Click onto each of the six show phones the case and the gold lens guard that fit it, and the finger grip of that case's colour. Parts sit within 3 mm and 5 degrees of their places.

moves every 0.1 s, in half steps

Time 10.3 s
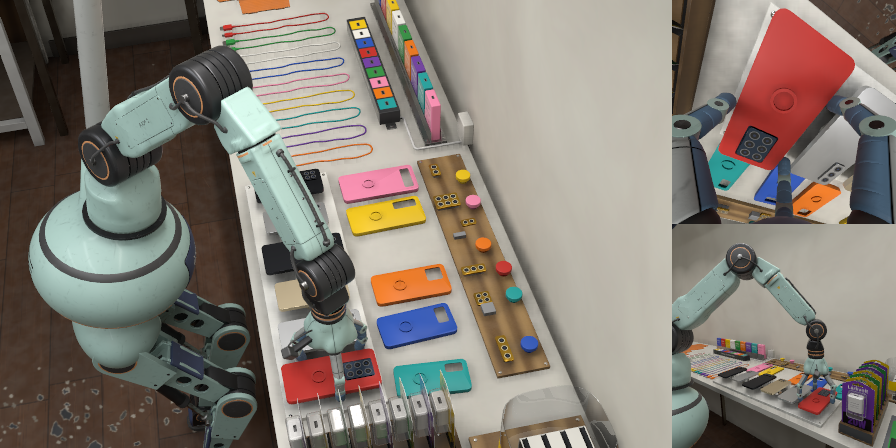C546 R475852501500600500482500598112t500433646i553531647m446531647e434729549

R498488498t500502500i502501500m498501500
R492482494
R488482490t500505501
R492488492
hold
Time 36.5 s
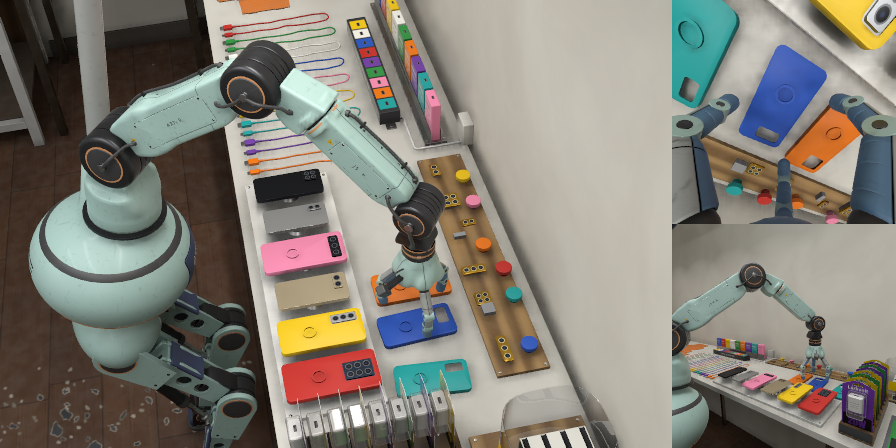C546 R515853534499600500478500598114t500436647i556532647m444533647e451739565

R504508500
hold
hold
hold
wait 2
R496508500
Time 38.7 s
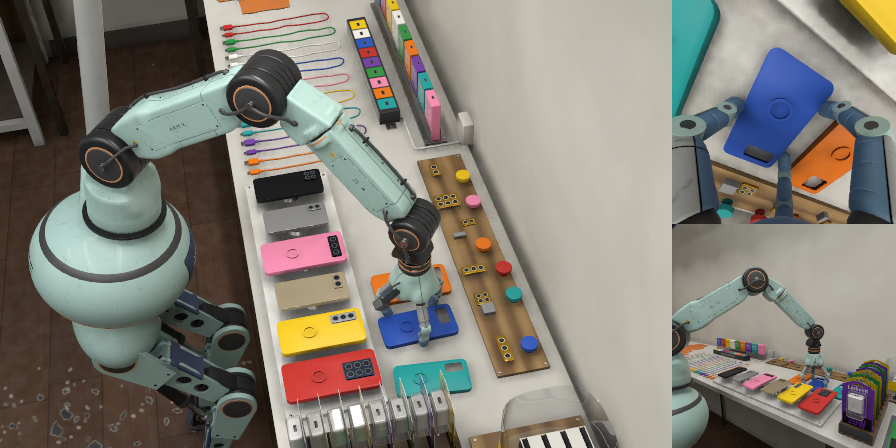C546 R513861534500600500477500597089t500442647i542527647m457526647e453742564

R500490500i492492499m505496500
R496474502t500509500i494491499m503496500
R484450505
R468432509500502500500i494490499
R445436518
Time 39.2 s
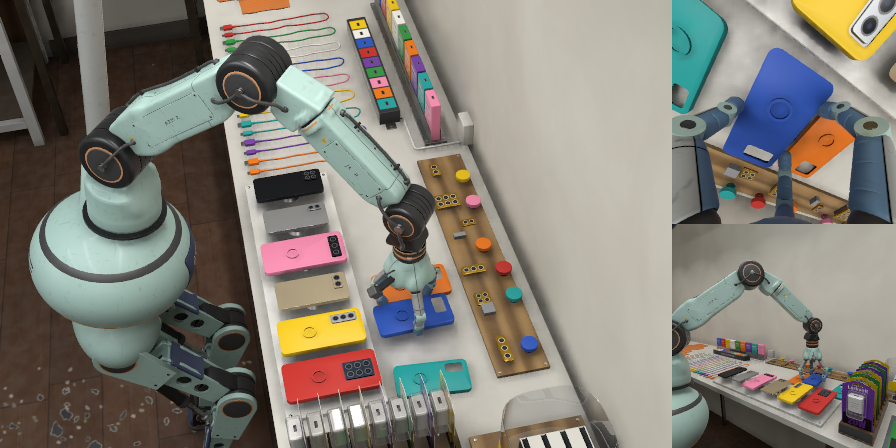C546 R510852535500600500478500597088t500442647i542526647m459525647e448735566

R421452525500504500500
R407474530i495490499m501495500
R401492532502504502500
R401500534
R399500534500502502500
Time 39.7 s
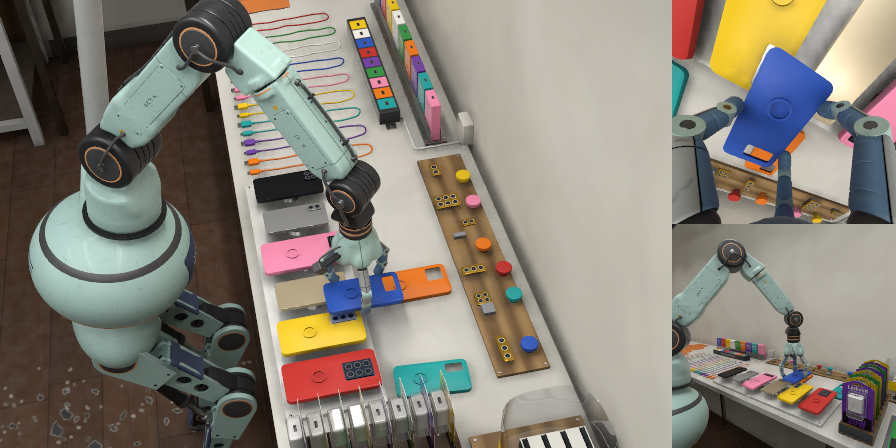C546 R485845543501600500481500598088t500442647i542525647m459525647e433718572

R403502532500502502500
R411506529500502502500
R437508520500502502500
R460510514
R480510507m500495499
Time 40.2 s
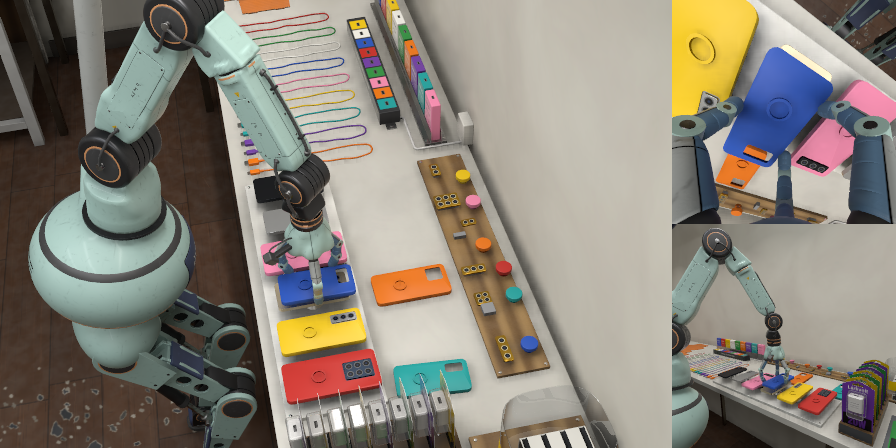C546 R465846550500600500483500598088t500442647i542525647m459525647e423711576

R494506502
hold
hold
hold
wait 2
R498508500
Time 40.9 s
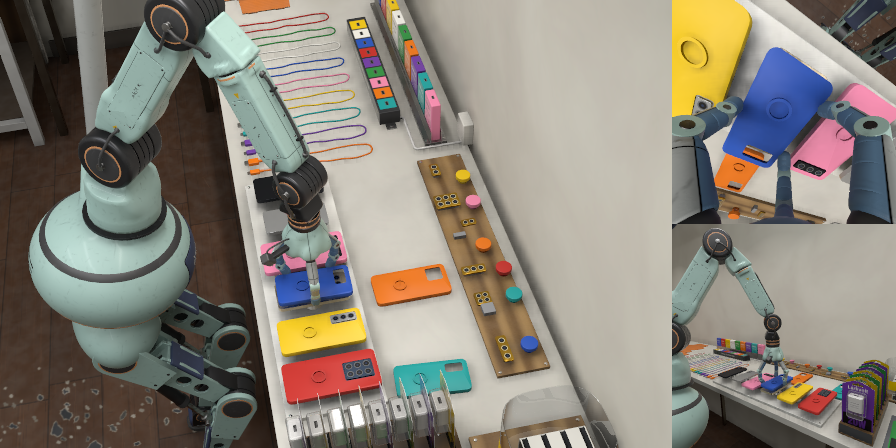C546 R464847550500600500482500598088t500442647i542525646m458524646e424712576

R496514500500498498500
R494514502500496498500
R494514502500496500500
R496514502
R500510500t500507500i496494499m500496500
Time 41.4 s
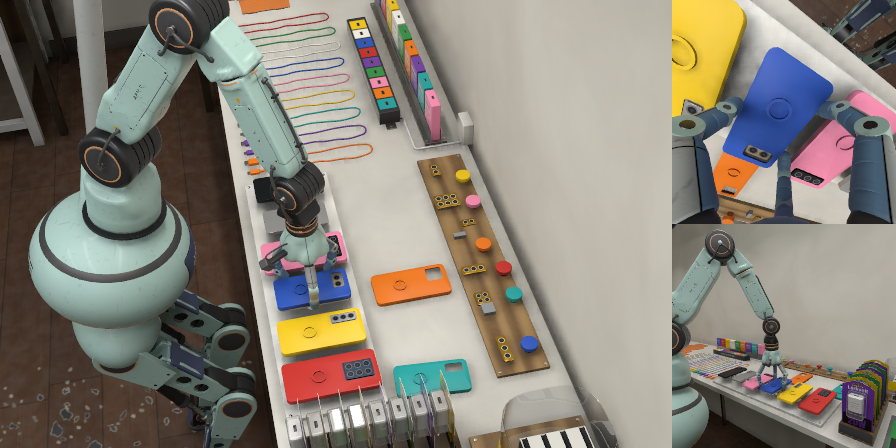C546 R463851551500600500480500598088t500442647i542525646m458524646e426713575

R500508500t500503500i499498500m500499500
R500504500t500499500i501501500m499501500
Rt500497500i503501500m497502500
Rt500495500i505502500m495502500
R500494500t500493500i512505500m488506500
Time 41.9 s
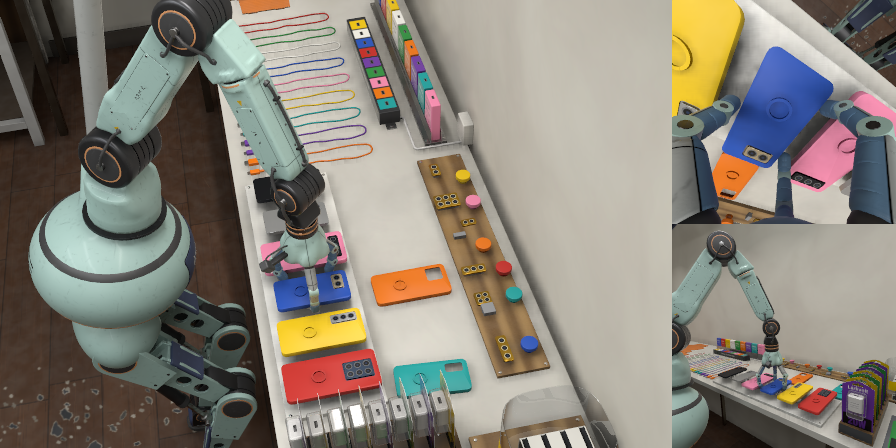C546 R463852551500600500480500598097t500437646i546528646m455526646e426713575

R500486498t500501500i506502500m494503500
R504482494t500507500i502500500m498501500
R508482490
R506488492
hold
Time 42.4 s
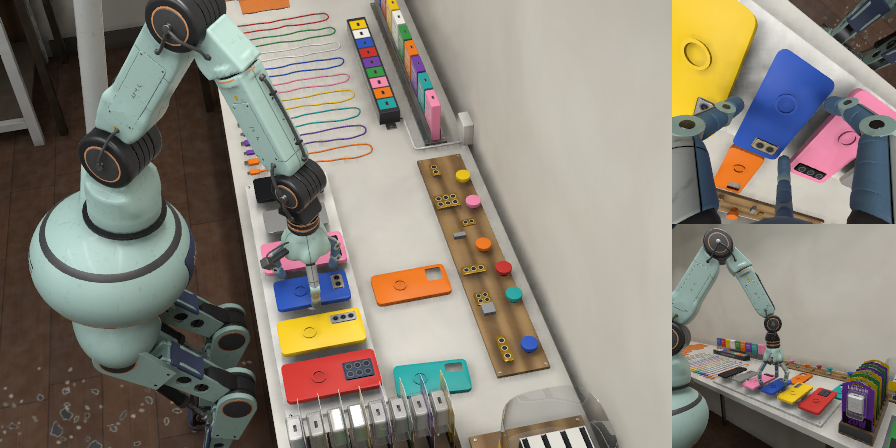C546 R464848549500600500480500598100t500442646i550529647m450529646e424712576

hold
Rt500506500i495497500m505497500
Rt500512500i490494500m511494500
Ri490494500m511494500
Rt500507500i491495500m505497500
Rt500504500i496498500m504497500
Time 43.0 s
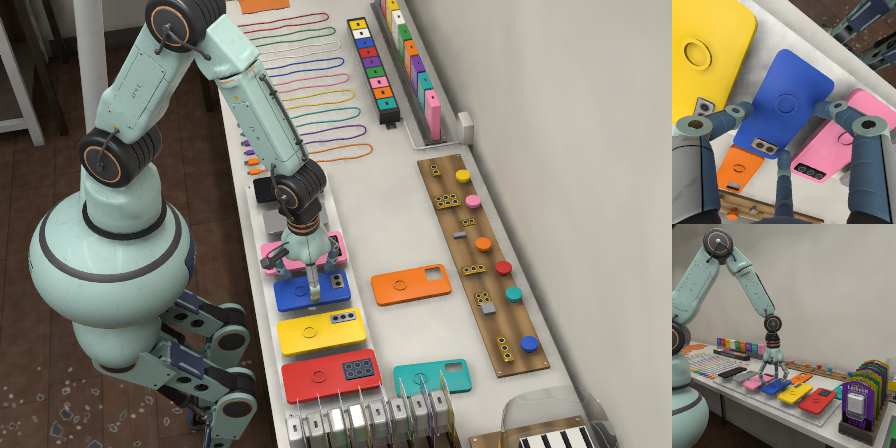C546 R464848549500600500480500598076t500454647i540523647m461523646e424712576

Rt500504500i496498500m503498500
Ri496498500m505497500
Rt500501500i499500500m501500500
R502502500t500504499i495497499m505497499
R502510500t500501500i501500500m499500500
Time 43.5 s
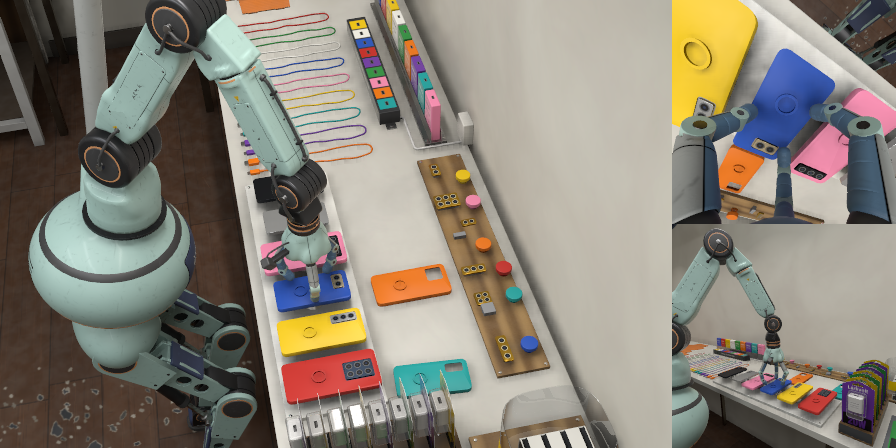C546 R465848549500600500480500598065t500459646i534520646m466520646e424712576

R500518500i501500500
R500520500
R500524500i502501501m498501501
R500526502t500498501
R500528500i502501502m498501502
R500530500i503501502m497502502
Ri503501502
